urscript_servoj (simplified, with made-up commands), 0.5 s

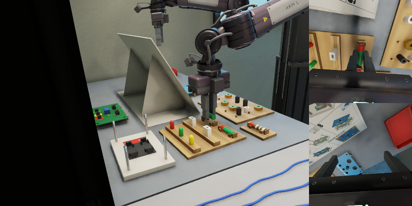R joints 0 -7 -9 106 -22 -108 31, 429 -111 212, 0 0 -100, 0 -100 0, 110. L joints -30 -1 19 104 -30 -72 -48, 263 306 39, 1 0 -100, -86 -51 0, 13. Torso joints 930. Base. Camera 334 938 322, 13 -93 -36, -99 -10 -9
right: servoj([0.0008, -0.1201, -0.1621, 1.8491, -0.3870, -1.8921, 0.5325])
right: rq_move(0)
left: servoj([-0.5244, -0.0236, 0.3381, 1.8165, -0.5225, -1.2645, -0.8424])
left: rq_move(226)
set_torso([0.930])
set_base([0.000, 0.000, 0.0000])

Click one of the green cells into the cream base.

right: servoj([0.0034, -0.1203, -0.1621, 1.8456, -0.3866, -1.8918, 0.5325])
left: servoj([-0.3141, -0.1280, 0.5514, 1.8264, -0.6794, -1.4738, -0.9386])
left: rq_move(255)
